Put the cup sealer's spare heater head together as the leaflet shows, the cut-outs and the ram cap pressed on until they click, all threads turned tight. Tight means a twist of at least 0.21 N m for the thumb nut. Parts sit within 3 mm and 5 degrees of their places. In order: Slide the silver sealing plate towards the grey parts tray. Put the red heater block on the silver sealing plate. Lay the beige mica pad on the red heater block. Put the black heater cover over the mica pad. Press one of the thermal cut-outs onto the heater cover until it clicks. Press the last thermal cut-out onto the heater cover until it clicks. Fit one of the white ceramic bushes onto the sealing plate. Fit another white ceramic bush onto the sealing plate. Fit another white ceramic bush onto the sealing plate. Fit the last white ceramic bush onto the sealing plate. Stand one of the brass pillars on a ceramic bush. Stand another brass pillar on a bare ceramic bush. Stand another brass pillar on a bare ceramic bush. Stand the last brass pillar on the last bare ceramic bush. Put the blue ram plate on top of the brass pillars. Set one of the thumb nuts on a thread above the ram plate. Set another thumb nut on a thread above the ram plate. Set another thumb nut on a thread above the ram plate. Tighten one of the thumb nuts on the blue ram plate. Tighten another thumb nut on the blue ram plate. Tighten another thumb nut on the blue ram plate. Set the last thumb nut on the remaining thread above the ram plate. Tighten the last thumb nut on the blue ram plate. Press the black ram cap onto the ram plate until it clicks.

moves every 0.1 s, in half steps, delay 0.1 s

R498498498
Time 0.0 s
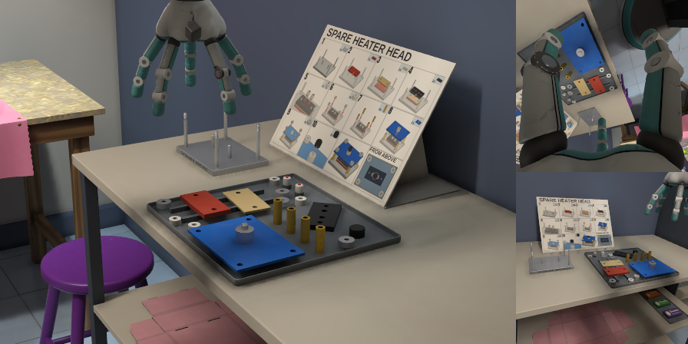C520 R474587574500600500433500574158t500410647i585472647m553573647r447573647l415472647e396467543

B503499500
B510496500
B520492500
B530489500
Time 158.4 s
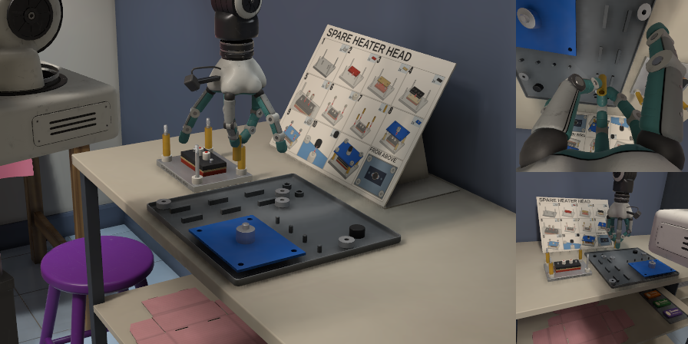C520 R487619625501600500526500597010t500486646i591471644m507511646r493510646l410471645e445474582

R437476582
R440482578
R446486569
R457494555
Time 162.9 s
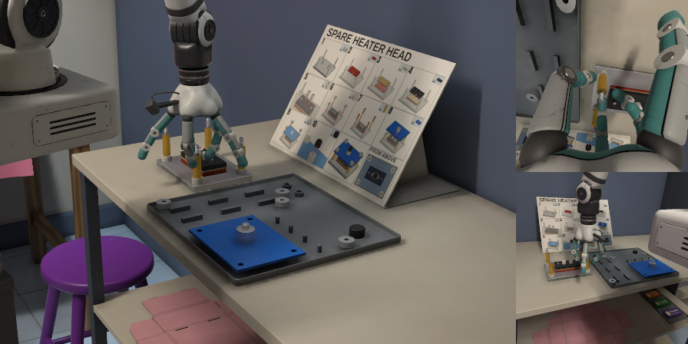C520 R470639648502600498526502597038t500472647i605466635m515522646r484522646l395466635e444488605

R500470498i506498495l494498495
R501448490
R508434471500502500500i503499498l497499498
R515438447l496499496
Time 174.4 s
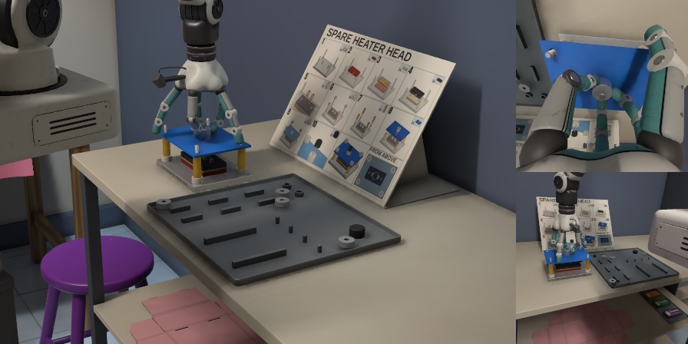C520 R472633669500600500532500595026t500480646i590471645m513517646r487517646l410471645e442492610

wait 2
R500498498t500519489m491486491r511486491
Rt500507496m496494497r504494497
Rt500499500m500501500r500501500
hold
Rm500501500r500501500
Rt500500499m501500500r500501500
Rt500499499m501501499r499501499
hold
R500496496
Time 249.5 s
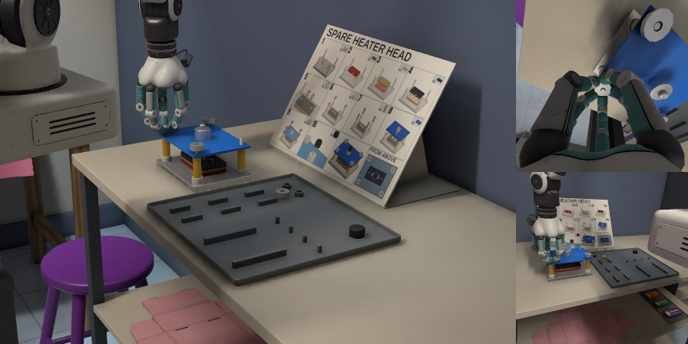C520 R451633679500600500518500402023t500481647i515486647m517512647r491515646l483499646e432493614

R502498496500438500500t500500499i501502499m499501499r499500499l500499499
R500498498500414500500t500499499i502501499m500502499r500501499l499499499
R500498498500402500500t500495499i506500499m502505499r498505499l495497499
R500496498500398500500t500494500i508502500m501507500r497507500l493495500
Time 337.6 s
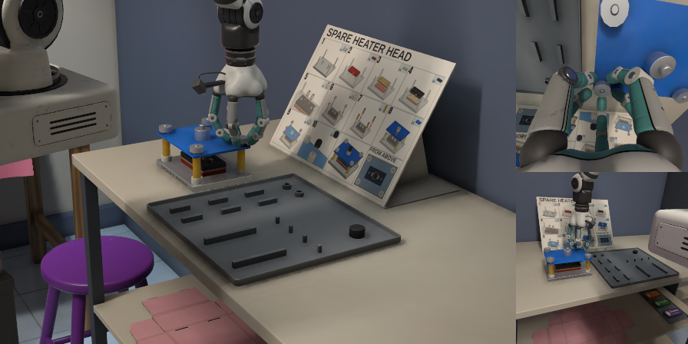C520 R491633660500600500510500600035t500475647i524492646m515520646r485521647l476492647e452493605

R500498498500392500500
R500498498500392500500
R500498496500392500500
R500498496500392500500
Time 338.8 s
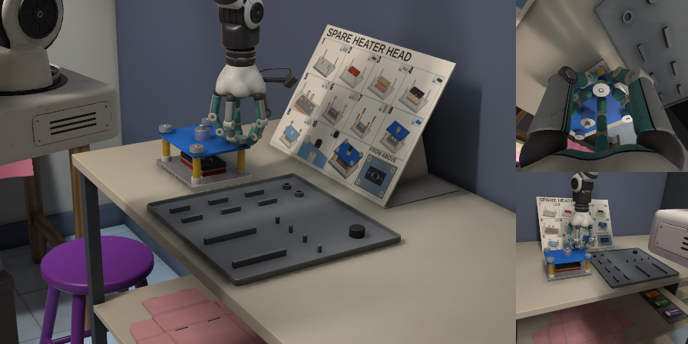C520 R491632660500600500422500437035t500475647i524492646m515520646r485521647l476492647e452493605

hold
hold
R498498496500502500500t500503500i497501500m498498500r503497500l503501500
R498498496500506500500t500505500i494502500m496495500r505494500l506502500
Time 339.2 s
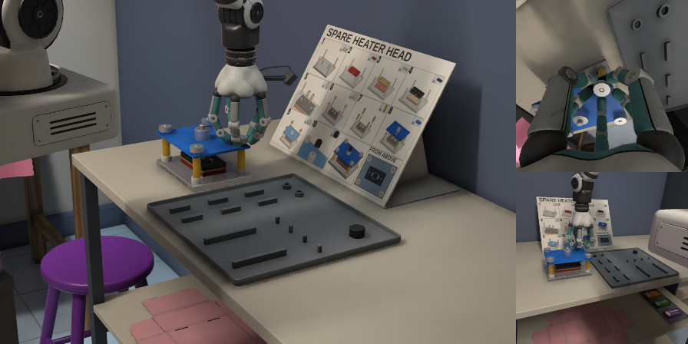C520 R491633660500600500425500434034t500475647i524492646m515520646r485520647l476492647e452493605

R500498498500524500500t500505500i491503500m497496500r503496500l507502500
R500498498500548500500t500505500i496502500m497496500r503495500l505502500
R500498496500574500500t500499500i500501500m497496500r503496500l501500500
R500498496500596500500t500503499i496502498m497496498r503496498l505502498
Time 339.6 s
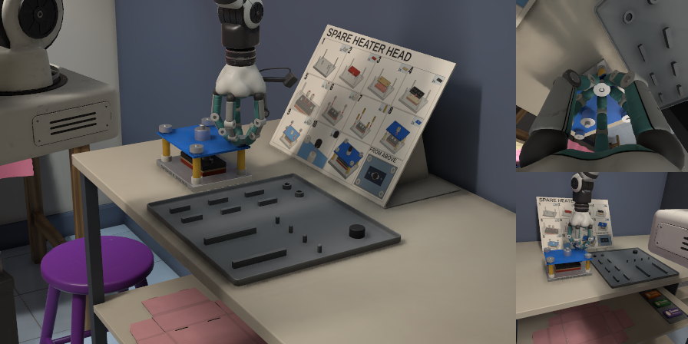C520 R491632660500600500407500462024t500479647i519493647m512516647r489516648l480494647e452493605

R500498496500606500500t500507496i490504494m494492494r506492494l511503494
R500500498500608500500t500512494i485505492m491489492r509488491l516505491
R500498498500608500500t500512494m491489492l516504491
R500496496500608500500
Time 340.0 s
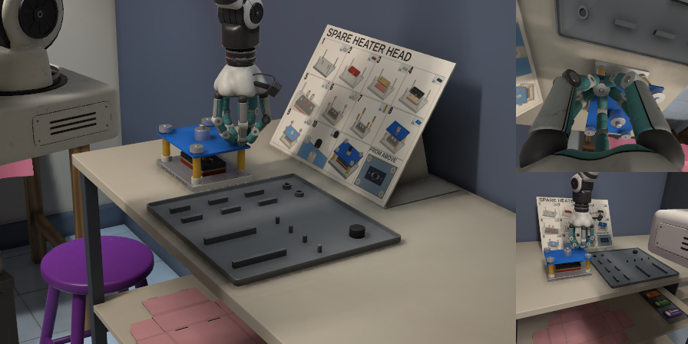C520 R491633660500600500408500539022t500480646i517494646m511515646r490515646l482494646e452493605

R500498496500610500500
R500498496500610500500r507488492
R500496496500608500500
R500496496500608500500
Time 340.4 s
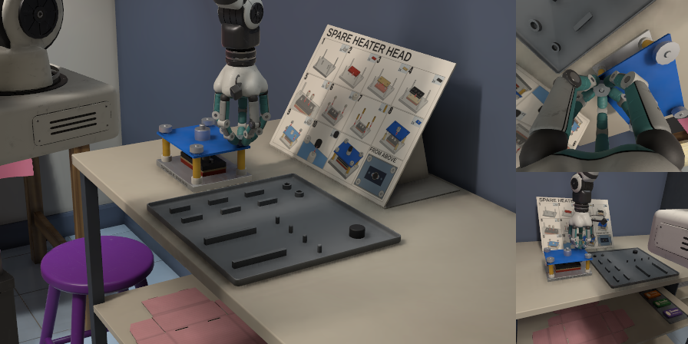C520 R491633660500600500465500594022t500480646i517495646m511515646r490515646l482494646e452493605

R500496496500608500500
R500496496500608500500
R500496496502608500500
R500498496502608500500t500510495i486502493m492488492r507487492l515503492
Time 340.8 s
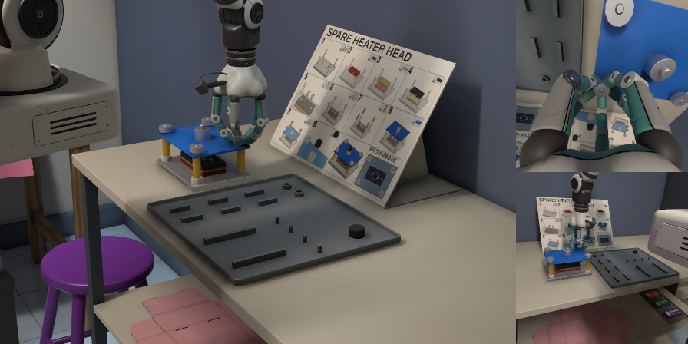C520 R492633660500600500543500590022t500481646i517495646m511515646r490515646l482494646e452493605

R498496496500610500500
R498496496500610500500
R498498496500608500500
R498496496500608500500
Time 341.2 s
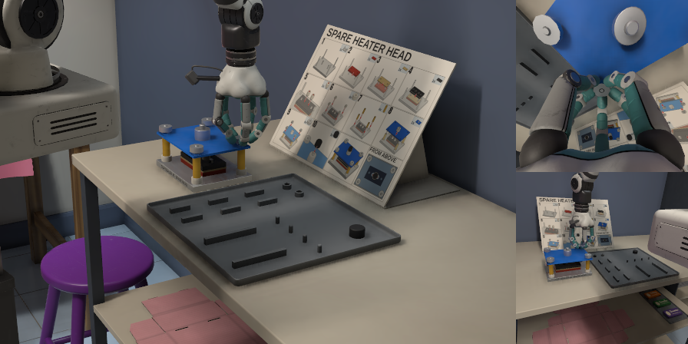C520 R492633660500600500595500532022t500480646i517494646m511515646r490515646l482494646e452493605

R498496496500608500500
R498498496500608500500
R498496496500608500500
R498496496500608500500
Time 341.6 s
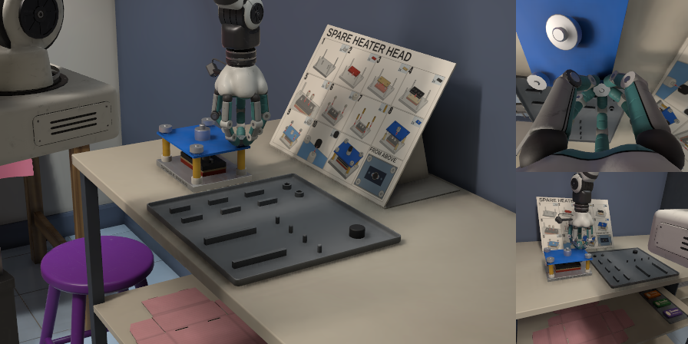C520 R492633660500600500589500454022t500480646i517494646m511515646r490515646l482494646e452493605

R498498496502608500500
R498496496502608500500
R498496496500610500500
R498498498500610500500
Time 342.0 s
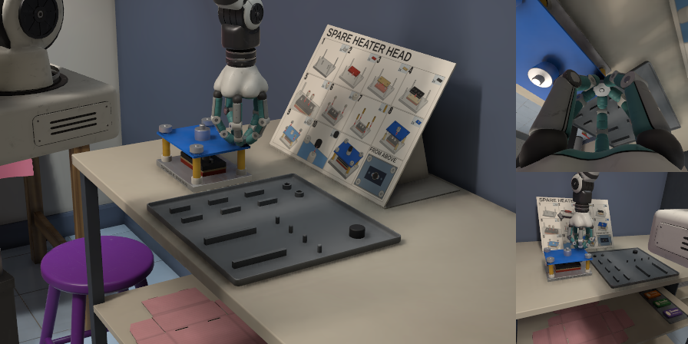C520 R492633660500600500528500404022t500480646i518494646m511515646r490515646l482494646e452493605

R498498498500608500500
R498496498500600500500
R498496498500564500500
Rr506488493l515502492
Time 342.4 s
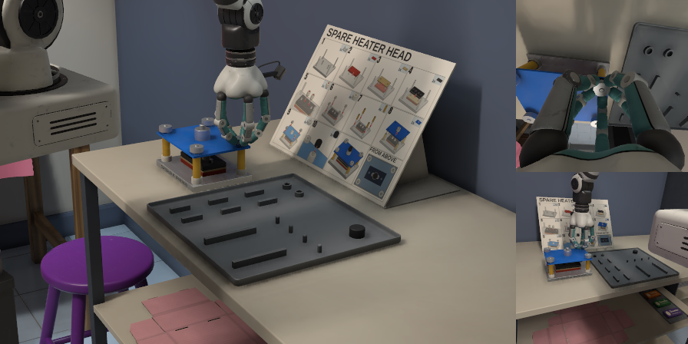C520 R491633660500600500462500407022t500480646i518494646m511515646r490515646l482494646e452493605

hold
R500496498500500500500
hold
Rt500509495i488502493m493491494r504490494l512503493
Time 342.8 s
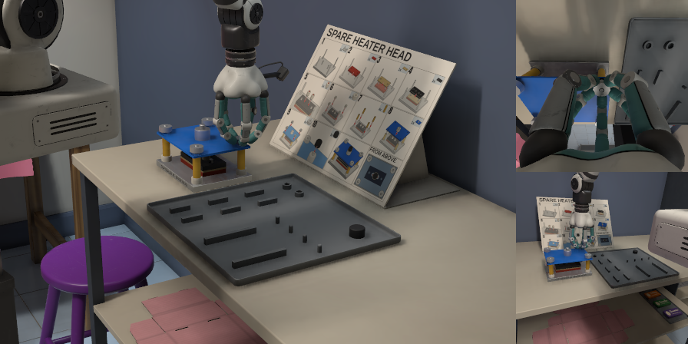C520 R491633660500600500461500408022t500480646i518494646m511515646r489515646l482493646e452493605

Rt500507496i490501495m494493496r503492496l510502495
Rt500508496
Rt500504498i495501498m497496498r502496498l505501498
R500496498500498500500t500501500i499500500m500499500r501500500l501500500
R500498498500486500500t500499500i501500500m500500499r500500499l500499500
R498498498500464500500r500500499l500500499
R500498498500438500500t500499499m500500499r499500499l499500499
R500498496500414500500t500499500i500499500m501500500r499501500
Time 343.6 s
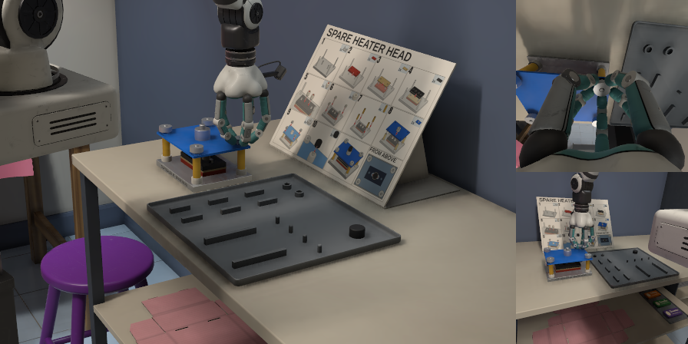C520 R491633660501600500478500402025t500479646i520494647m512517646r489516646l481492647e452493605

R500498496500398502500t500496500i503498499m503503500r498504500l496499500
R500498498500392502500t500497500i503497499r498504500
R500498498500392500500t500498500m502502500r499502500
R500498496500392500500i502499500m501501500r499502500l498500500
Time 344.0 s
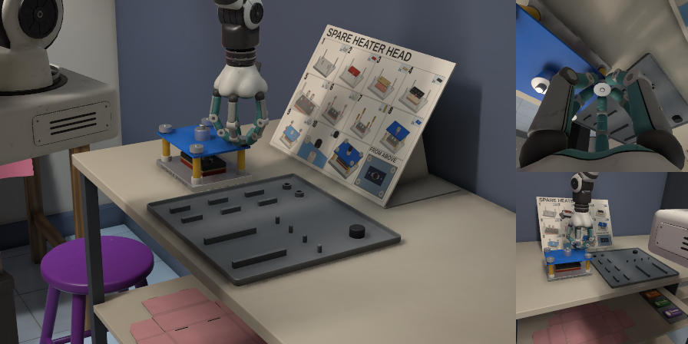C520 R491633660500600500551500414032t500475646i522492646m514519646r486519646l477492646e452493605

R500498496500392500500
R500498498500392500500m500501500
R500498498500392500500
R500498498500392502500
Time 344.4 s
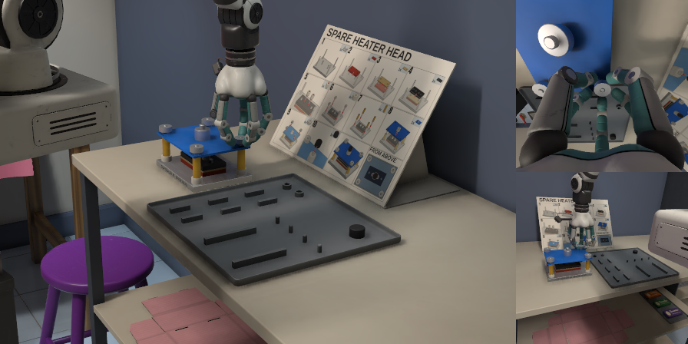C520 R491633660501600500597499477033t500475646i524492646m515520646r486520646l476492646e452493605

R500498496500392502500r499501500
R500498496500392500500
R500498498500392500500
R500498498500392500500
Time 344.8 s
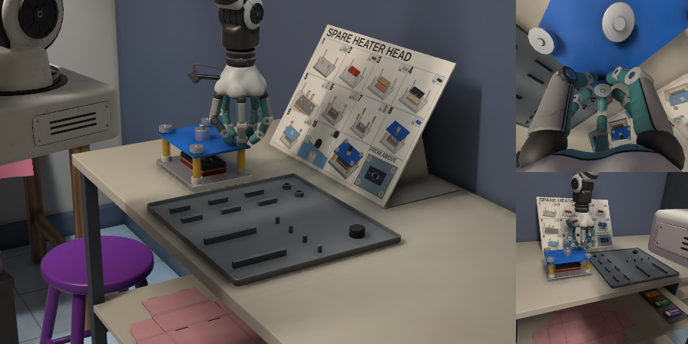C520 R491633660500600500584500554034t500475646i524492646m514520646r485521646l476492646e452493605

R500498498500392500500
R500498496500390500500
R500498498500390500500
R500498498500392500500
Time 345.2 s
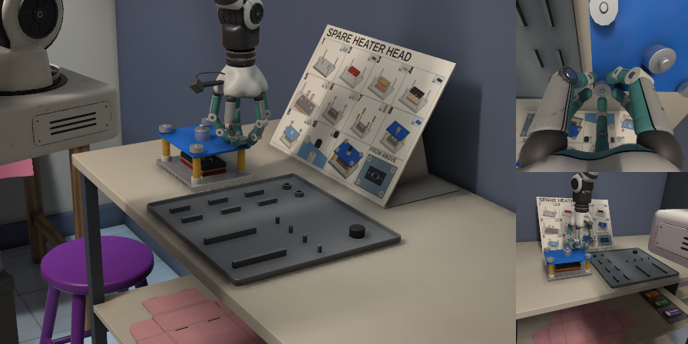C520 R491633660500600500519500598035t500475646i524492646m514520646r485521646l476492646e452493605

R498498498500392500500
R498498496500392500500
R500498496500392500500
R500498498500392500500
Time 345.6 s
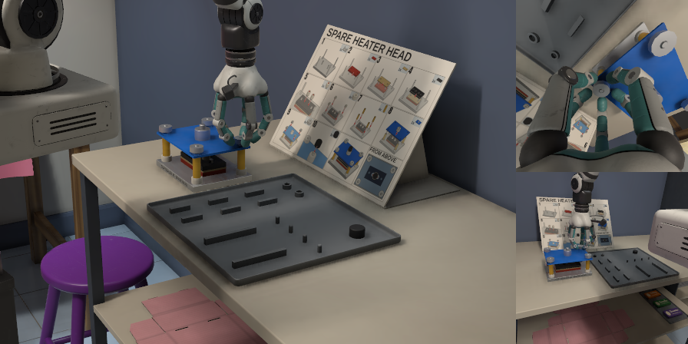C520 R491633660500600500443500582035t500475646i524492646m514520646r485521646l476492646e452493605

R500498498500392500500
R500498498500392500500
R500498496500392500500
R500498496500392500500
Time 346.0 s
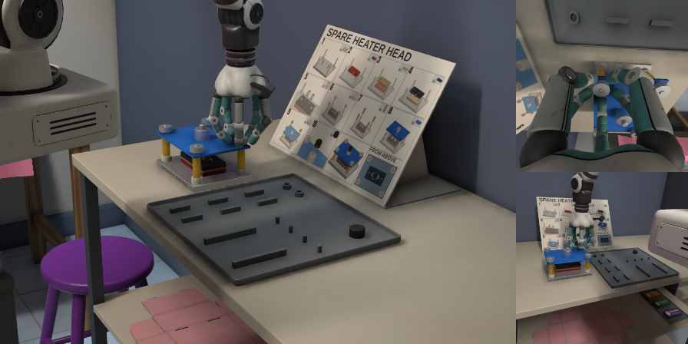C520 R491633660500600500401500516035t500475646i524492646m514520646r485521646l476492646e452494605

R500496498500392500500
R500496498500392500500
R500498498500416500500
R500498496502458500500
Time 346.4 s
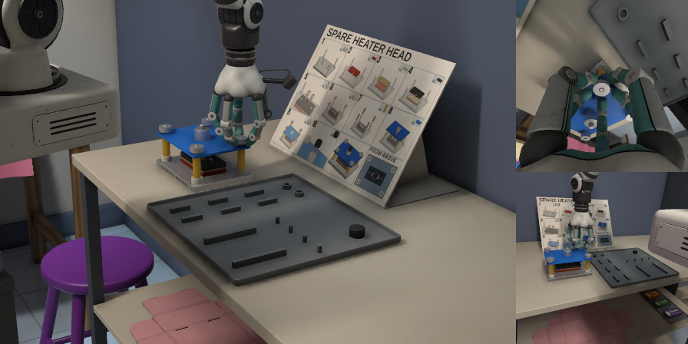C520 R491633660500600499419500442035t500475646i524492646m514520646r485521646l476492646e452493605

hold
hold
hold
R500498498500502500500t500503500i498501500m499498500r501498500l503501500
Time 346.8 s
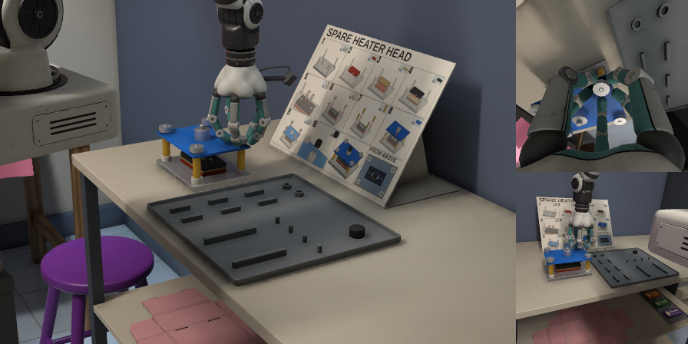C520 R491633660500600500425500433035t500475646i524492646m514520646r485521646l476492646e452493605

R500498498500506500500t500506500i495502500m497495500r503496500l506502500
R500498498500524500500t500504500i492503500m495492500r505493500l509503500
R500498498500548500500t500505500i496502500m497496500r505493500l504502500
R500500496500574500500t500499500i496502500m497496500r502497500l499500500
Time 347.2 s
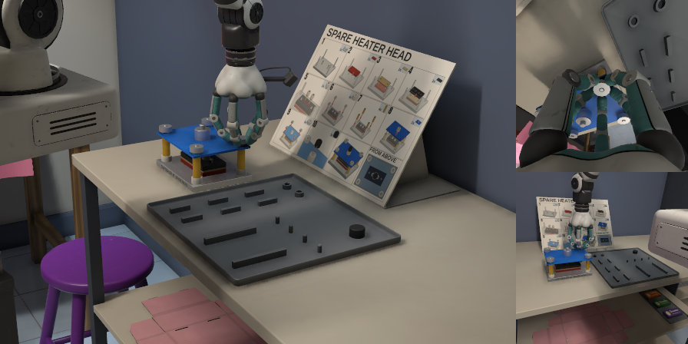C520 R491633660500600500414500448024t500479647i519493647m512516647r489516646l480494647e452493605

R500500496500596500500t500501500i498501499m498498499l504500499
R500500496500606500500t500505497i492503496m494493496r503495496l510502495
R500500498500608500500t500510495i488504493m492490493r507491493l516504492
R500500498500608500500t500511494i486505492m490488491r509488492l519505490
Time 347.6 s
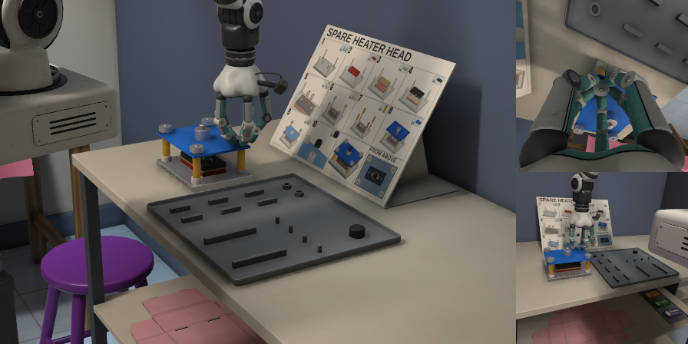C520 R491633660500600500402500520022t500480646i518494646m511514647r489515646l480495647e452493605

R500498496500608500500
R500498496500610500500i486504493r508489493l518504491
R500498496500610500500l517503491
R500498496500608500500
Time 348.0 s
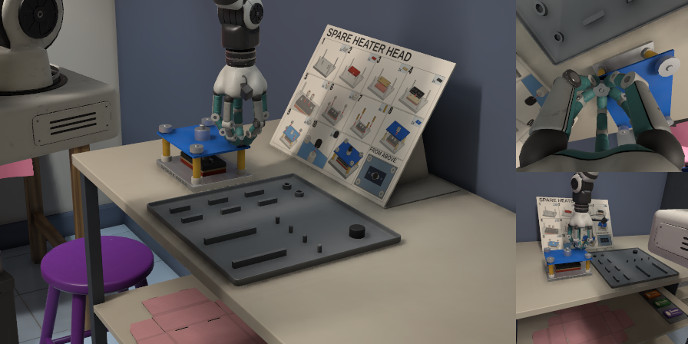C520 R491633660500600500447500585021t500481646i517495646m511514646r489515646l481495647e452493605

R500498496500608500500
R500498496500608500500
R500498496500608500500
R500498496500608500500
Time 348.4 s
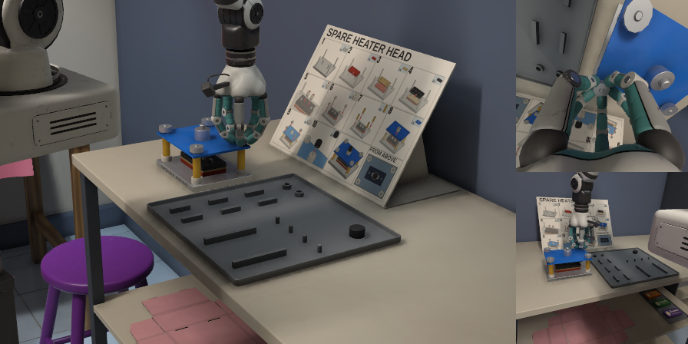C520 R491633660500600500524500597021t500481646i517495646m512514646r489515646l481495647e452494605

R500498494502608500500
R498498494502608500500i486503492m489489492
R498498496500610500500
R498498496500610500500
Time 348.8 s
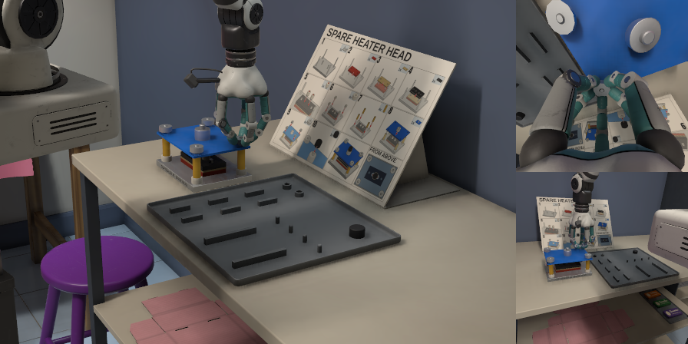C520 R492633660500600500587500550021t500481646i517495646m512514646r489515646l481495647e452493605

R498498496500608500500
R498498496500608500500
R498498496500608500500
R498498496502608500500
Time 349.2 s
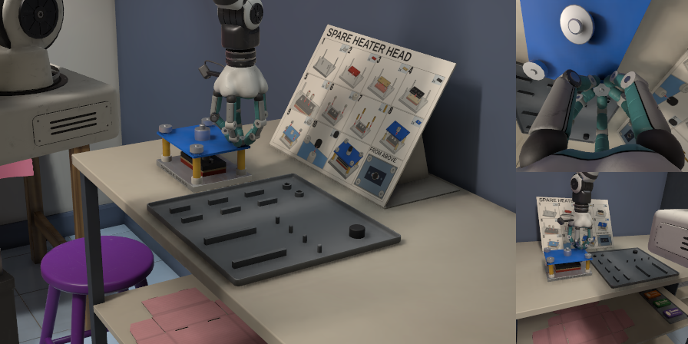C520 R492633660501600500596499472021t500481646i518495646m511514646r489515646l481495647e452494605

R498498496502608500500
R498498496500608500500
R498498496500608502500i486502492m488489491r507488493l517503491
R498496496502608500500
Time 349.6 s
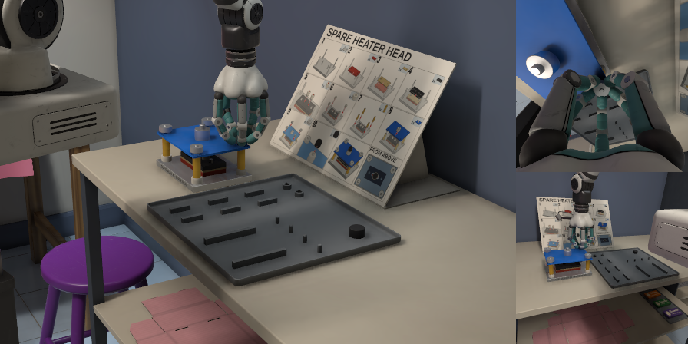C520 R492633660500600500547500412021t500481646i518495646m511514646r490515646l481495647e452494605

R498496496500610500500
R498498498500610500500
R498498498500600500500
R498496498502564500500
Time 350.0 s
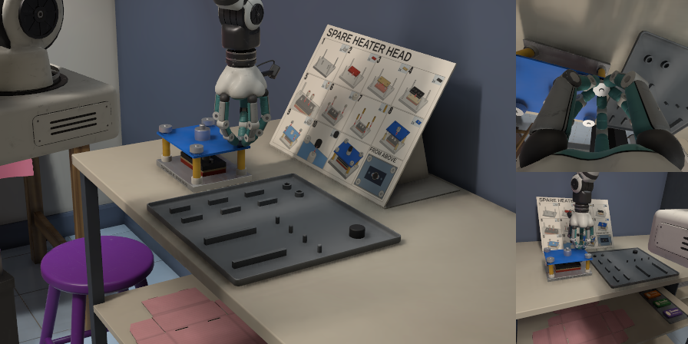C520 R492633660500600500471500404021t500481646i518494646m511514646r489514645l481494647e452494605

hold
hold
hold
R498496498500498500500t500505498i492501497m494495496r504495497l509502496
R498496498500494500500t500501500i499500500m500499500r500499500l501500500
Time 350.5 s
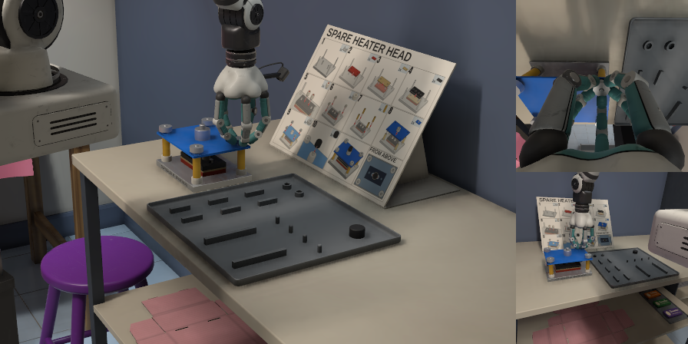C520 R491633660500600500461500408021t500480646i518494646m511514646r489514645l481494647e452493605

R498496498500476500500t500499500i501500500m500501500r500501500l499500500
R500498498500452500500m500501500r499501500
R500498498500426500500t500499499i500499499m500501499l499500499
R500498498500406500500i500499499r499501499
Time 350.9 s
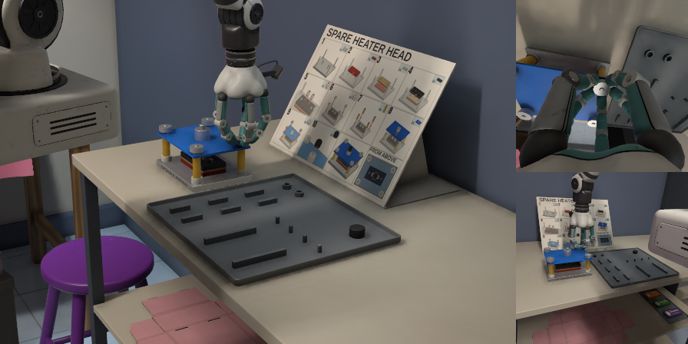C520 R491633660500600500493500400025t500479646i521495647m512516647r488516646l480494647e452493605

R500498498500396500500t500496499i502497499m503502499r498503499l496499500
R500498498500396500500t500496500i502498499m502502500r498503499
R500498498500396500500t500498500m502502500
R500498496500396500500r500501500
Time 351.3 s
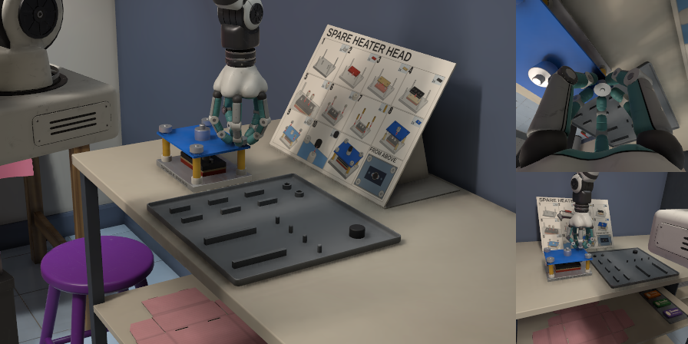C520 R491633660500600500564500423031t500475646i522492645m514518646r486518645l477493647e452494605

R500498496500396500500i501500501m501502501r500501502l499499500
R500498498500396500500t500500501i501500501r500502502
R500498498500396500500i501500501
R500498498500396500500t500499501m500501500
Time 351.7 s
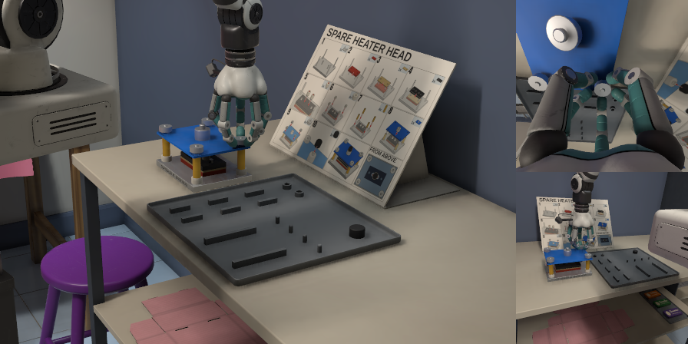C520 R491633660501600500600499490034t500475646i524492646m515520647r486520647l476492647e452493605

R500498496500396500500r499500500
R500498496500396500500
R500498498500396500500
R500498498500396500500
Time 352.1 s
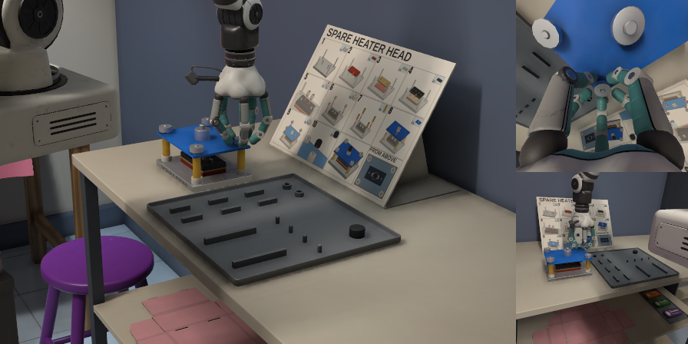C520 R491633660501600500578499562034t500475647i524492647m515520647r485520647l476492647e452493605

R500498498500394500500
R500498498500394500500
R500498498500396500500
R500498496498396500500
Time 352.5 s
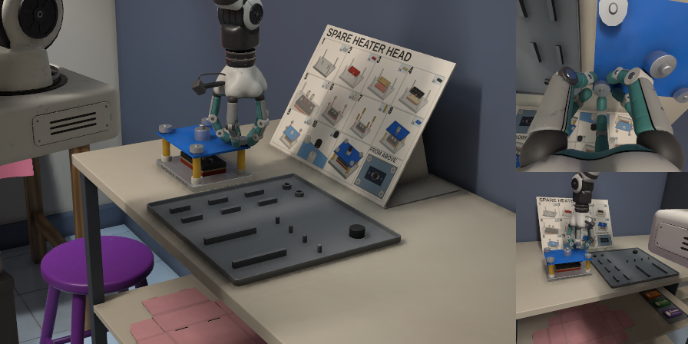C520 R491633660500600500511500599035t500475647i524492647m515520647r485520647l476492647e452493605

R500498496500396500500
R500498498500396500500
R500498498500396500500
R500498498500396500500
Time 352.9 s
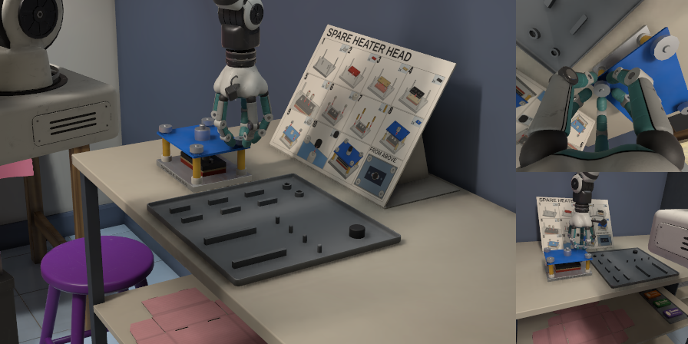C520 R491633660500600500439500579035t500475647i524492647m515520647r485520647l476492647e452494605

R500498496500396500500
R500496496500402500500
R500496498500438500500
R500498498
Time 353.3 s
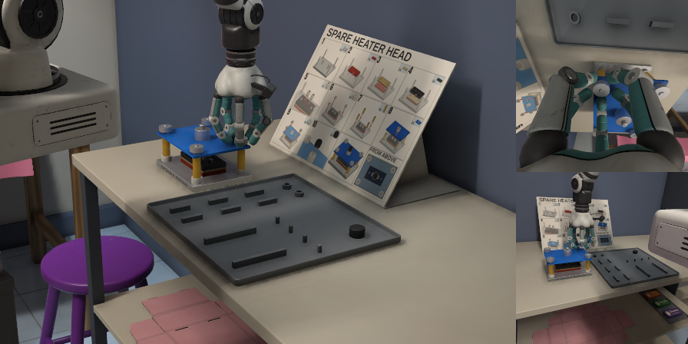C520 R491633660500600500403500526035t500475647i524492647m515520647r485520647l476492647e452493605

hold
hold
Rt500502500i498501500m499498500r502499500l502501500
R500498498500506500500t500506500i495502500m497496500r504496500l505502500
R500498498500524500500t500509500i492503500m495493500r506493500l509503500
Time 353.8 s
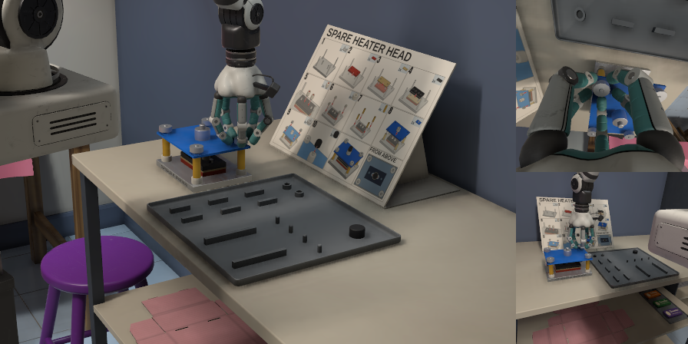C520 R491633660500600500403500525033t500476647i523492647m514520647r486520647l476493647e452494605

R498498498500546500500t500506500i495502500m497496500r503495500l506502500
R498498496502574500500t500501500i495502500m496495500r503495500
R498498496502594500500t500507497i493502496m495494496r504493496l508502496
R500498496500602500500t500516491i481506488m488484488r512483488l520506488
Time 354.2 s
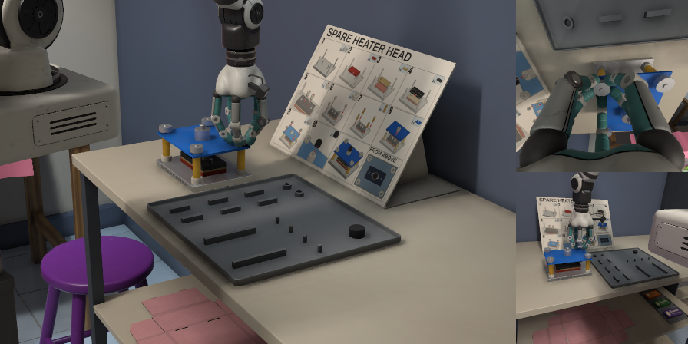C520 R491633660500600500422500563024t500480648i518494648m512516648r489516648l480494648e452493605

R500500496500604500500t500523486i473509480m482476479r518475479l530509479
R500498496500604500500i473509480m482476479r518475478l530510478
R500496496500604500500t500524485i471508479m480475478r519473476l531511477
R500496498500606500500t500524485i470508478m480474477r520473475l531511476
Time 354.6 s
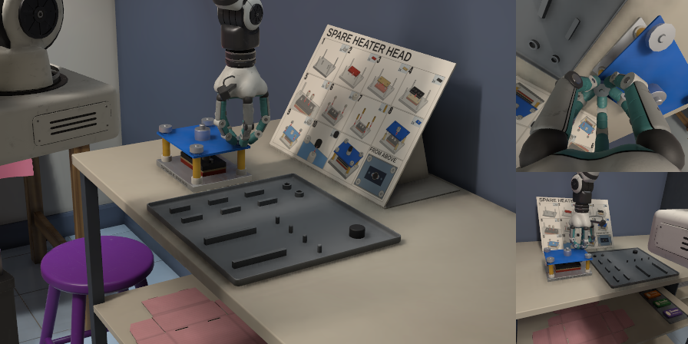C520 R491633660500600500487500599020t500482646i517496646m512514646r489515647l482494646e452493605

R500496498500606500500m479474476
R500496496500604500500l531512476
R500496496502604500500r519472475
R500496496502604500500
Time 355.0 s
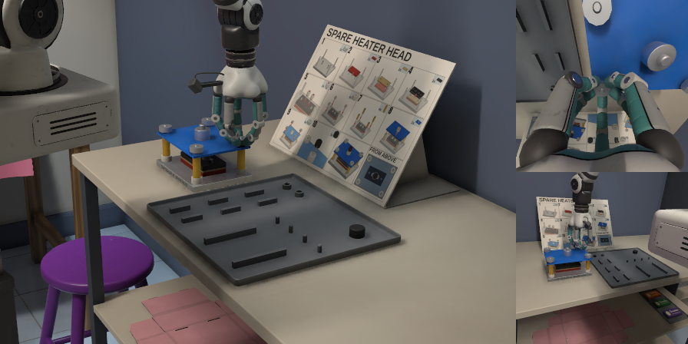C520 R491633660500600500561500579020t500482646i517496646m512514646r490515647l483494646e452494605

R500496496500604500500
R500496496500604500500
R500496496500606500500
R500496496502598500500i469507478m477475476
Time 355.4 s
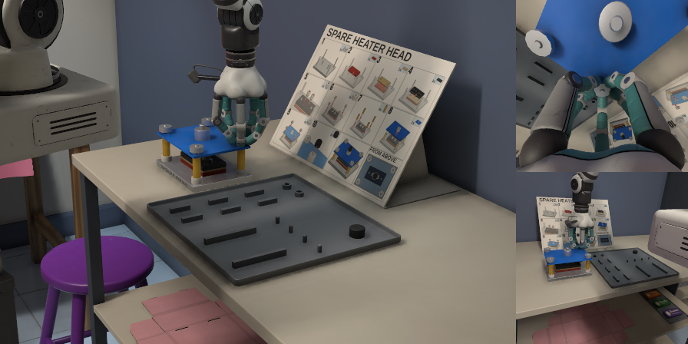C520 R491633660501600500599500514020t500482646i517496646m512514646r490515647l483494646e452494605

R500496496502578500500
R500494496500552500500
R500496496500526500500
hold
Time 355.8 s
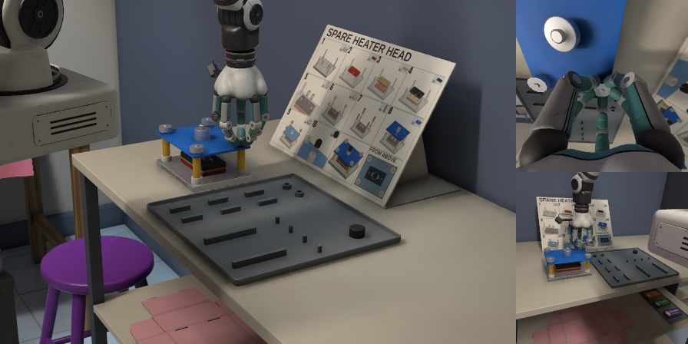C520 R491633660500600500594500465020t500482646i517495646m513514646r491515647l483495646e452494605

hold
R500496496500540500500m475477476l530510478
R500494496500574500500
R500494496500556500500
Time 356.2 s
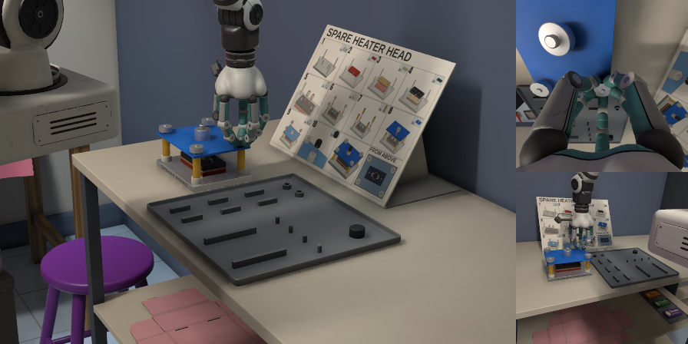C520 R491633660500600500585500447021t500482647i517494646m513513646r491516647l483496646e452494605

R500496496500522500500i470510477r516470475l531508477
Ri471512478m474478476r514469475l531505478
hold
R500494496500506500500
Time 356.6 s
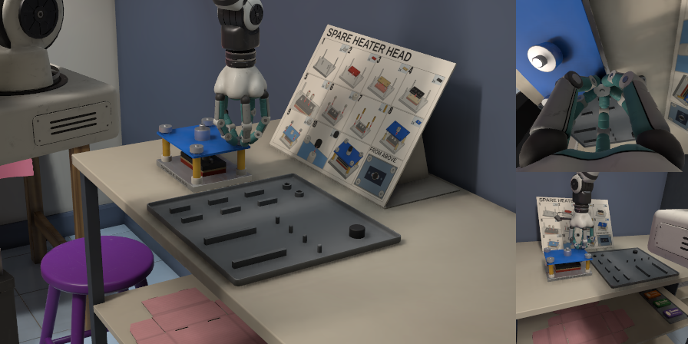C520 R491633660500600500574500433021t500482647i516492646m513514646r493517646l482497646e452494605

R500494496500540500500i472514478m474477476r513468476l532504478
R500496496500570500500
R498494496500554500500t501524484i473517478m476478477r511467476l533501478
R498494496i475519479r509467476l533498478
